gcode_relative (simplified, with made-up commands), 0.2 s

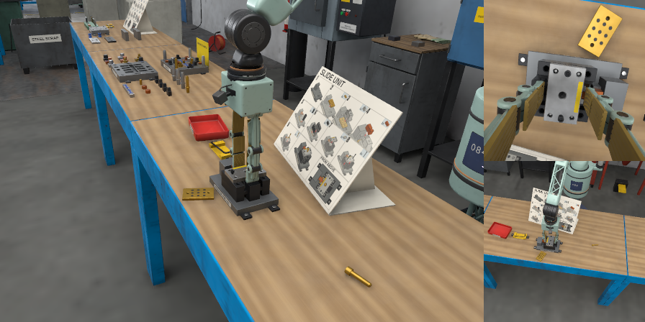R 910 -146 92, -1 -1 -100, -1 -100 1, 68. Camera 1316 643 580, -40 -79 -47, -90 44 1

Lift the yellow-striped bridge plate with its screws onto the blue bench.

G91 G1 X0.0 Y0.0 Z0.0 A0.0 B0.2 C0.0 S61.8
